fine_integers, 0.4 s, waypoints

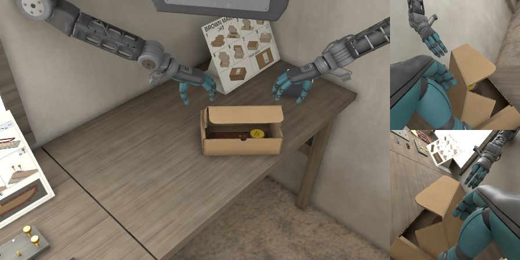R 152 -236 200, -2 27 -96, -29 92 27, 68, tips 15 6 125, 22 88 125, 4 91 125, -13 86 122. L 87 62 201, 12 -24 -96, -15 95 -26, 71, tips 15 -4 124, 21 -90 125, 4 -90 125, -12 -91 122. Base. Camera -967 -103 966, 75 13 -65, 17 -98 1
15177,-23553,19991,-4523,30560,4285,6821,1528,585,12492,2157,8755,12524,420,9056,12526,-1254,8632,12205,8722,6186,20108,-2495,30040,-3860,7149,1490,-392,12443,2137,-9035,12534,374,-9046,12509,-1248,-9099,12156,0,0,0

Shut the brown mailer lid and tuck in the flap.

15413,-23743,20110,-4521,30562,4251,7087,1528,385,12493,2103,8978,12521,419,9032,12525,-1252,9040,12203,8799,6334,20323,-2475,30051,-3815,7097,1486,-429,12444,2126,-9162,12539,373,-9007,12508,-1239,-9102,12155,-37,20,3
